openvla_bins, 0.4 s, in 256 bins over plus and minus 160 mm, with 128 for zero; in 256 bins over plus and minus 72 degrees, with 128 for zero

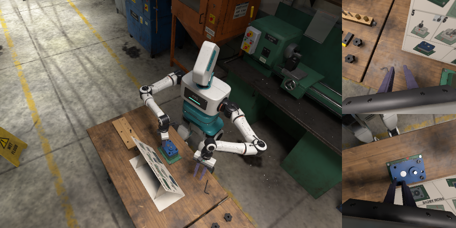R -55 211 1599, -4 67 74, 19 74 -65, 19. L 170 391 1418, -21 84 50, -86 -41 32, 32. Base. Camera 2310, 4 -66 -75

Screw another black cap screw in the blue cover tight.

128 128 128 131 67 60 38 128 128 128 128 128 128 64 128 128 128
